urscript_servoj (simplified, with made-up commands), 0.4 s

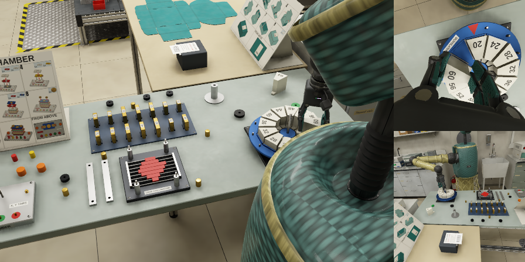R joints 144 82 32 133 92 82 93, 497 -408 108, 0 0 -100, 71 70 0, 52. Torso joints 648. Base. Camera -159 391 899, 66 -39 -64, -51 -86 -1
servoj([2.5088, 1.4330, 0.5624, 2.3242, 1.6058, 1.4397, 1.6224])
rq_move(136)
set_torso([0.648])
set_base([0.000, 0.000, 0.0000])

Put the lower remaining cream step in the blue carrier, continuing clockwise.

servoj([2.4947, 1.4327, 0.5515, 2.3254, 1.5857, 1.4202, 1.6257])
rq_move(158)
set_base([0.000, 0.000, 0.0003])
